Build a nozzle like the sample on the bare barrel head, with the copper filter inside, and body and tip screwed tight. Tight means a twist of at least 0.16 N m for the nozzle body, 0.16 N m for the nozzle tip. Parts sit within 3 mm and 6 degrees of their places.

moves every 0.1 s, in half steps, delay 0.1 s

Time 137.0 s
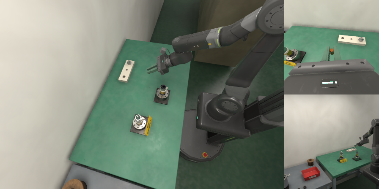C561 R504660376415553499499500600012e599553341

R579500430
R575508430
R562520445
R542532462
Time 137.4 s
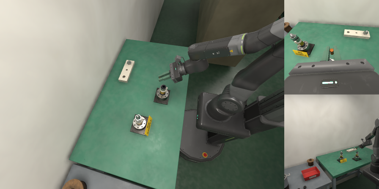C561 R521662362415553499499500600012e612551331

R521534480
R505528493
R500514500
hold
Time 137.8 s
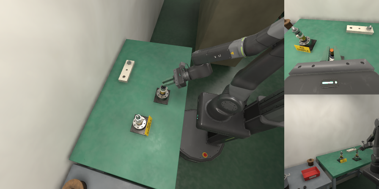C561 R523667359416554498498500600012e608552335

hold
hold
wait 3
R498502500
hold
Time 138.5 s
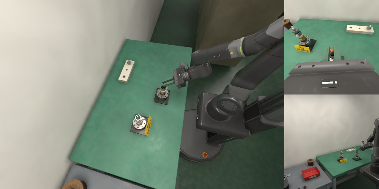C561 R523667360416554498498500600012e607552335

hold
hold
R502506502
R502514502
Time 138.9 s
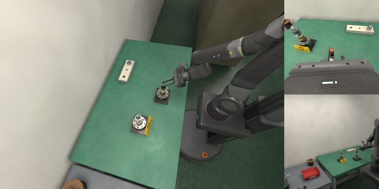C561 R523668360416554499498500600012e607552336

R500516500
R500516500
R502518500
R498518500
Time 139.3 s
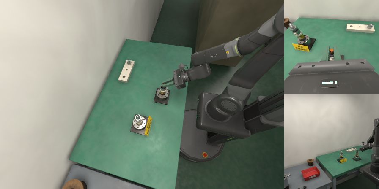C561 R523672360416554499498500600012e602553340

hold
R500502500
hold
hold
